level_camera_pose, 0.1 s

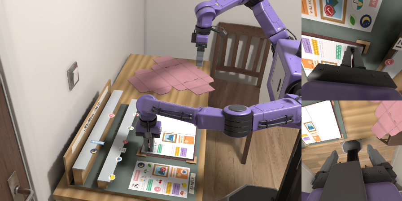R 234 634 1316, 0 100 0, 18 0 98, 94. L 11 878 987, 5 100 -1, -98 5 17, 10. Base. Camera 919, 1 55 84, 100 -2 0
R558658579500600500518500598094 L503719497505600499402505517010 B500500500

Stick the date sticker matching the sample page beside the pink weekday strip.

L503718497505600499402505517010
